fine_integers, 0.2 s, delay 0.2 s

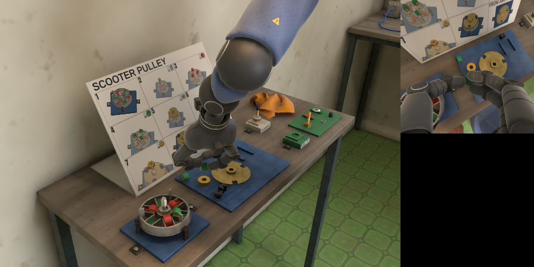R 650 40 103, 35 -29 -89, -57 -82 4, 4, tips 0 -15 159, 15 9 159, -15 15 161. Base. Camera 194 655 642, 52 -68 -51, -79 -61 1
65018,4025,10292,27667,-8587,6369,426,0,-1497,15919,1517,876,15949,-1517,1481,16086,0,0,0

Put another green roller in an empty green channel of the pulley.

67780,12992,9589,29398,-7284,6207,0,0,-1261,15788,1517,858,15934,-1517,1013,15831,-11,3,0
